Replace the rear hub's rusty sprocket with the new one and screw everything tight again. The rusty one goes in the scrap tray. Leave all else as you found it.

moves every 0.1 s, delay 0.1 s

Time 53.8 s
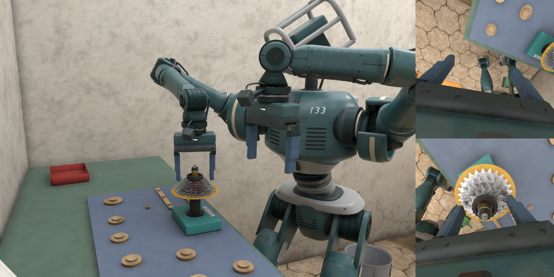C512 R490578479500600500400500490081e463508547 L532554424500600500449500586110e606507417

R500497500500498500500
hold
hold
R500500500500500500460
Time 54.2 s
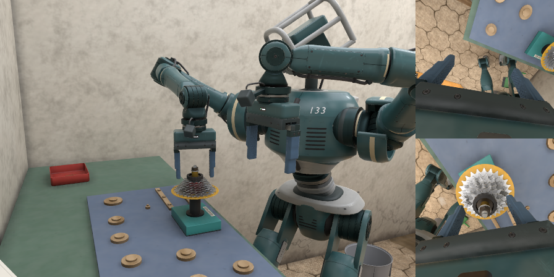C512 R490577479500600500401500487081e463507548 L532554424500600500449500586110e606507417

R500500500500500500460
R500500500500500500460
R500500500500500500468
hold
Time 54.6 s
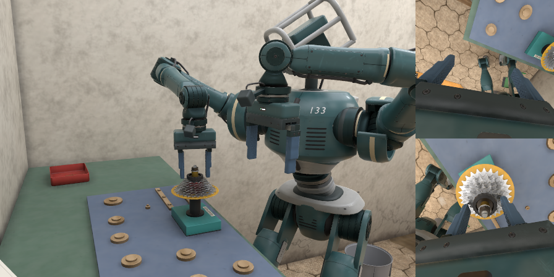C512 R490577479500600500401500487055e463507548 L532554424500600500449500586110e606507417

hold
hold
hold
R500500500500512500500
R500500500500534500490e503495500
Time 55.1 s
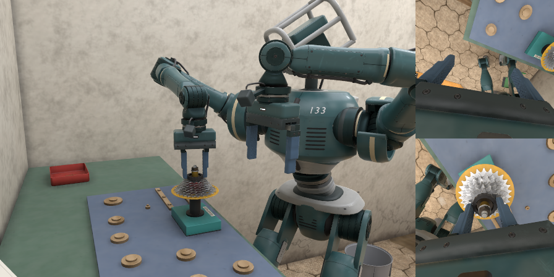C512 R490577479500600500401500487044e463507548 L532554424500600500449500586110e606507417

R500500500500549500500
R500500500501553500500
R500500500501553500500
R500500500501554500500e504494499
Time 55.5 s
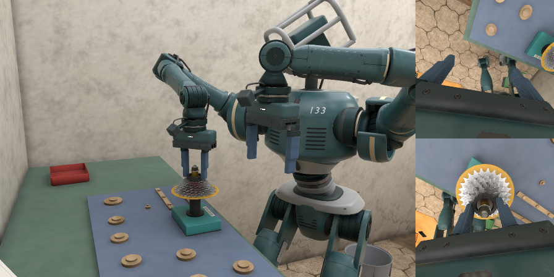C512 R490577479500600500413500549044e466503548 L532554424500600500449500586110e606507417

R500500500501553500500e499501500
R500500500501553499500e499501499
R500500500501554499500e500500499
R500500500501554500500e500500499
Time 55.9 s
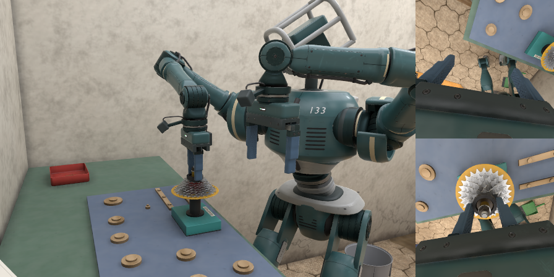C512 R490577479500600500475500597044e466502548 L532554424500600500449500586110e606506417

R500500500501554500500e500501499
R500500500501553499500e500500499
R500500500501553499500e500500499
R500500500501554499500e500500499
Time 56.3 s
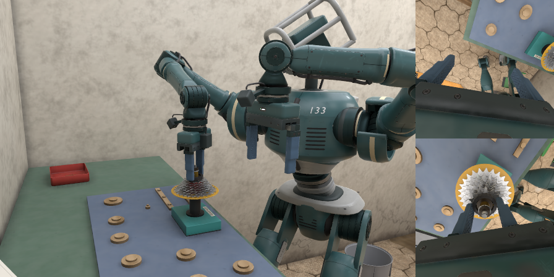C512 R490577479500600499553501585044e467502548 L532554424500600500449500586110e606506417

R500500500501554499500e500501499
R500500500501554499500e500501499
R500500500501553498500e499502499
R500501500501553498500e499501500
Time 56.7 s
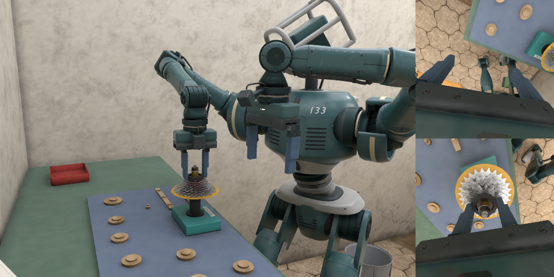C512 R490577479499600499598501519044e467502548 L532554424500600500449500586110e606507417

R501501500501553498500e499502500
R501501500500554498500e499502501
R501501500500554498500e498502501
R501501500500554499500e500498501
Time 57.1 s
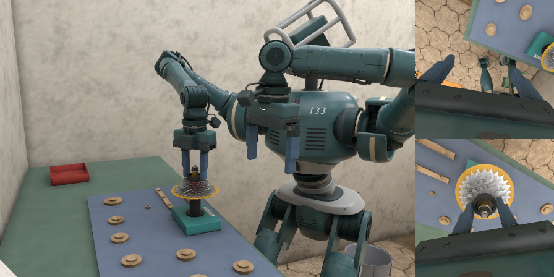C512 R490577479499600500581501442044e467502547 L532554424500600500449500586110e606507417

R501501500500554499500e499501501
R501501500500553499500e500500502
R501501500500553499500e499502501
R501501500500554499500e500500501
